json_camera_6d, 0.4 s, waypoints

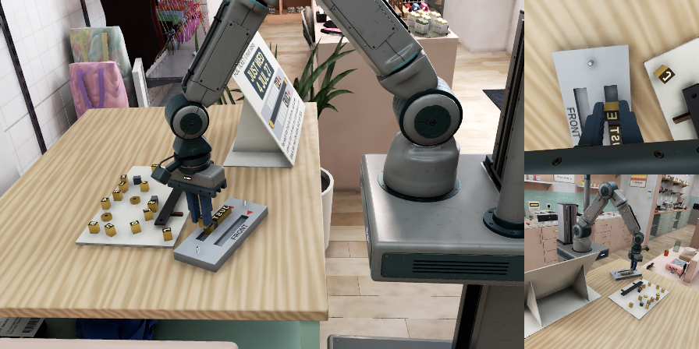R -123 88 1002, 6 87 50, -88 -19 44, 17. Base. Camera 629, -6 -87 -49
{"arm": {"position": [-0.123, 0.088, 1.002], "rotation": [-0.473, 0.463, -0.750, -0.879, -0.188, 0.438], "gripper": 0.017}, "base": [0.000, 0.000, 0.000]}

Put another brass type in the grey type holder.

{"arm": {"position": [-0.123, 0.095, 1.006], "rotation": [-0.473, 0.463, -0.750, -0.879, -0.188, 0.439], "gripper": 0.010}, "base": [0.000, 0.000, 0.000]}
